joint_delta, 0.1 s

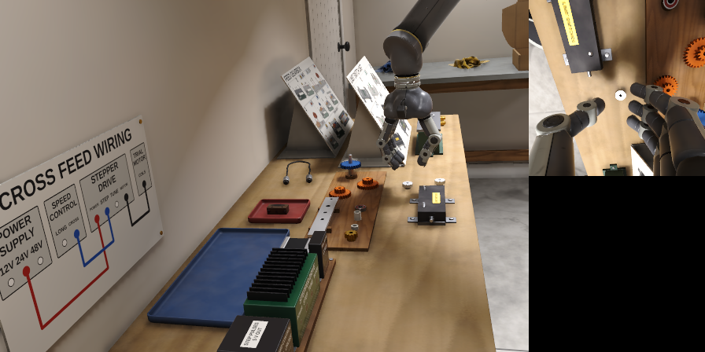R joints 47 50 31 100 -50 48 -23, 573 -224 87, 0 0 -100, 97 25 0, 37, tips 0 -31 176, 30 29 178, 0 29 178, -30 29 179. Torso joints 881. Base. Camera -36 990 520, 64 -70 -32, -76 -64 -11

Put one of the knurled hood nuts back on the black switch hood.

R511527516475469515369499t500500500i500500500m500500501r500500500 B500500500
